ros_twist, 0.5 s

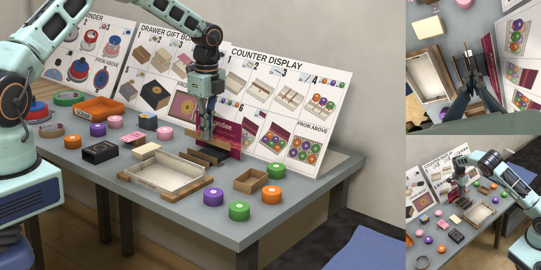R 635 8 83, 0 -1 -100, 100 5 0, 1. Base. Camera -462 -1049 739, 66 64 -40, 70 -71 0

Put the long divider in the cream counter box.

twist: {linear: {x: -0.225, y: -0.023, z: 0.002}, angular: {x: -0.05, y: -0.01, z: 0.00}}
gripper: {position: 0.000}
cmd_vel: {linear: {x: 0.000, y: 0.000}, angular: {z: 0.000}}
